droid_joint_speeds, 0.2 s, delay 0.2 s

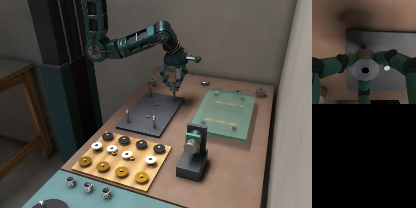R joints -11 -11 124 29 -87 135, 332 97 91, -2 -3 -100, -49 -87 3, 32, tips 0 -22 151, 21 12 152, -22 13 152. Torso joints 812. Base. Camera 652 -918 619, -32 80 -51, 93 36 -3

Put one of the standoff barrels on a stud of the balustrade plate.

[0.01, -0.06, -0.46, 0.05, 0.45, -0.26, 0.89, 0.000, 0.000, 0.000, 0.000, 0.000, 0.000, 0.000, 0.000, 0.000, 0.000, 0.000, 0.000, 0.00]
